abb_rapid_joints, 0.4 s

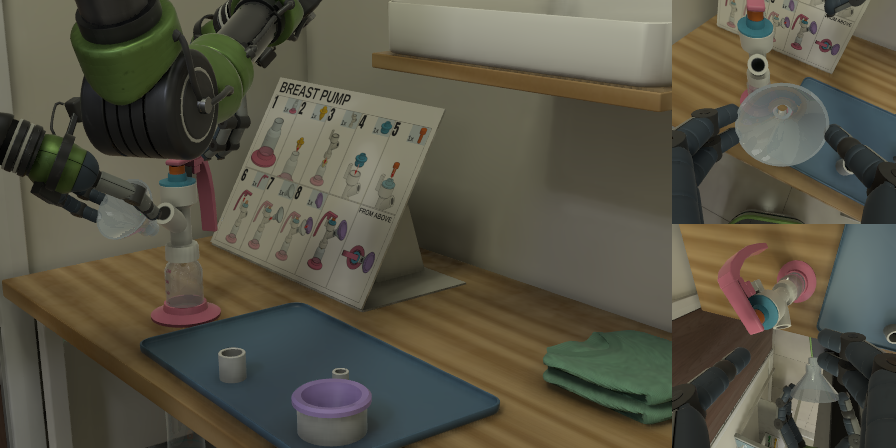R joints -19 20 90 56 -87 124, 535 80 1061, -11 33 -94, -8 -94 -33, 59, tips 0 -39 146, 12 38 147, -12 37 147. L joints -34 -35 123 18 -25 99, 396 72 996, 79 4 -61, 9 -99 5, 72, tips 0 44 145, 12 -46 147, -12 -45 146. Torso joints 763. Base. Camera -460 -938 1334, 75 60 -27, 62 -79 -2
T_ROB_R: MoveAbsJ [-18.6,20.0,90.0,55.9,-86.7,124.2], vmax, fine, tool0;
T_ROB_R: g_MoveTo 59.3;
T_ROB_R: Set_thumb [0.0,-38.9,145.8];
T_ROB_R: Set_index [11.5,37.6,146.7];
T_ROB_R: Set_middle [-11.5,37.4,147.0];
T_ROB_L: MoveAbsJ [-34.0,-34.8,123.1,17.7,-25.2,98.7], vmax, fine, tool0;
T_ROB_L: g_MoveTo 72.5;
T_ROB_L: Set_thumb [0.0,44.0,145.1];
T_ROB_L: Set_index [11.5,-45.8,146.5];
T_ROB_L: Set_middle [-11.5,-45.3,146.5];
Set_torso [763.4];
Set_base [0.0,0.0,0.0];

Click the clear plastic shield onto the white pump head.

T_ROB_R: MoveAbsJ [-28.6,28.7,80.3,41.5,-92.7,116.4], vmax, fine, tool0;
T_ROB_R: g_MoveTo 59.6;
T_ROB_R: Set_thumb [0.0,-39.2,145.8];
T_ROB_R: Set_index [11.5,37.9,146.7];
T_ROB_R: Set_middle [-11.5,37.7,147.0];
T_ROB_L: MoveAbsJ [-36.3,-34.1,120.8,-10.2,-22.8,125.2], vmax, fine, tool0;
T_ROB_L: g_MoveTo 57.5;
T_ROB_L: Set_thumb [0.0,33.4,144.2];
T_ROB_L: Set_index [11.5,-36.6,146.4];
T_ROB_L: Set_middle [-11.5,-36.3,146.4];
